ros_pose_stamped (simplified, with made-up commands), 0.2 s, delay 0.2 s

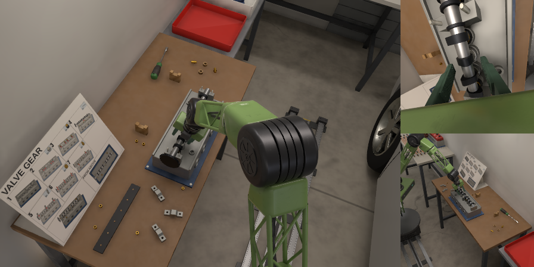R 873 -51 116, 32 10 -94, -68 -67 -30, 56. Base. Camera 194 300 1205, 50 -31 -81, -40 -91 11
pose: {position: {x: 0.8728, y: -0.0506, z: 0.1162}, orientation: {x: -0.904, y: 0.392, z: -0.127, w: 0.111}}
gripper: {position: 0.0555}
base: {forward: 0.0000, left: 0.0000, turn_left: 0.000}

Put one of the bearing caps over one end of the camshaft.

pose: {position: {x: 0.8729, y: -0.0506, z: 0.1271}, orientation: {x: -0.904, y: 0.392, z: -0.128, w: 0.111}}
